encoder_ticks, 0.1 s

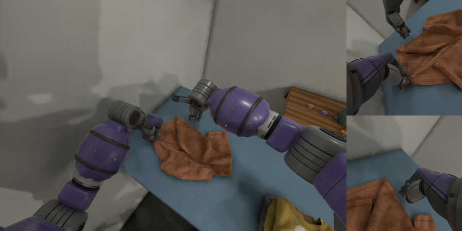R joints 83 16 -75 74 35 -72 67, 590 -11 44, -13 7 -99, 98 -10 -14, 0, tips 15 48 121, 24 52 126, 4 46 124, -13 51 121. L joints 37 15 -15 105 22 -83 -9, 489 137 25, -7 8 -99, -88 47 10, 0, tips 15 -39 125, 21 -52 126, 4 -49 126, -12 -47 122. Torso joints 459. Base. Head 8 48. Camera 152 11 544, 66 9 -74, 14 -99 0
2989,2225,1192,2889,2450,1228,2812,0,15,48,121,24,52,126,4,46,124,-13,51,121,2466,2216,1883,3243,2301,1103,1943,0,15,-39,125,21,-52,126,4,-49,126,-12,-47,122,459,0,0,2048,2139,2593

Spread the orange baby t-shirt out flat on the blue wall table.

2989,2226,1193,2890,2451,1228,2812,0,13,44,121,23,52,126,3,50,126,-13,52,122,2466,2216,1883,3242,2301,1103,1943,0,21,-84,98,18,-26,112,5,-35,117,-12,-48,122,459,0,0,2048,2139,2593
